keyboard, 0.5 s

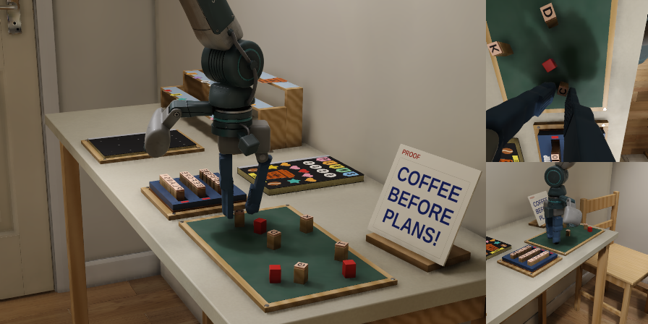R -16 476 1260, 0 100 0, -100 0 -9, 21. Camera 502, 0 30 95, 100 0 0

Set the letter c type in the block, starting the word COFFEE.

> d2 f4 w1 x9
